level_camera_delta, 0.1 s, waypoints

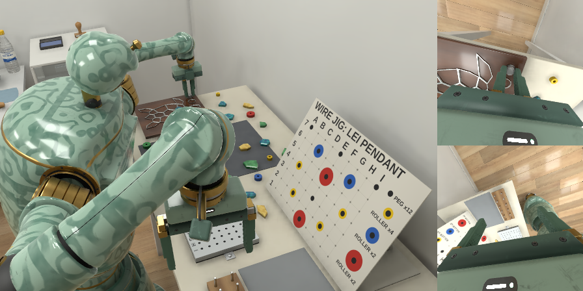R -40 498 445, 0 100 1, -97 1 -23, 110. L -160 780 1534, 1 100 0, 94 -1 35, 17. Base. Camera 812, -3 56 83, 100 5 0

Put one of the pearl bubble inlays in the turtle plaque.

R500500500500500501500 L500502500499500500492 B500500500
